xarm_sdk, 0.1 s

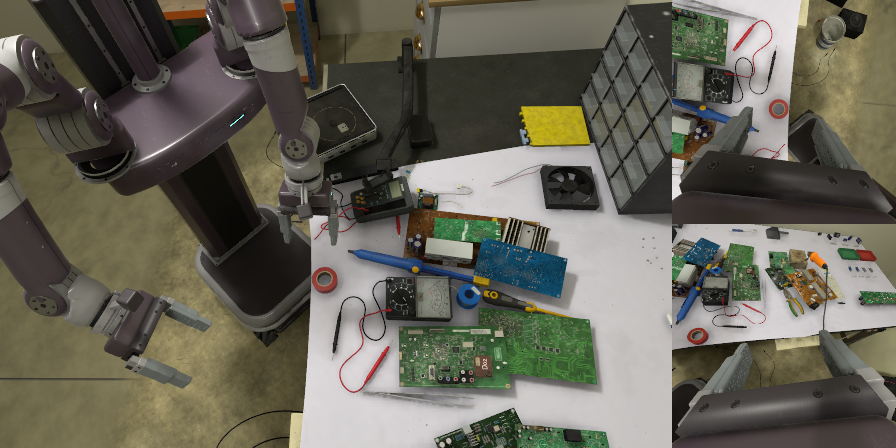R 503 -292 1052, 69 35 -63, 64 -71 30, 94. L 448 9 976, 22 -26 -94, -76 -65 0, 84. Camera 856 -208 1777, -42 29 -86, 69 72 -9
right.set_servo_cartesian([503.4, -291.9, 1051.8, 154.4, -45.5, 60.8])
right.set_gripper_position(850)
left.set_servo_cartesian([448.2, 8.7, 975.9, 180.0, -19.6, -49.6])
left.set_gripper_position(760)

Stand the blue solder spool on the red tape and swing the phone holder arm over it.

right.set_servo_cartesian([502.3, -292.2, 1032.6, 154.3, -45.5, 60.7])
left.set_servo_cartesian([447.2, 8.5, 956.2, 180.0, -19.7, -49.6])
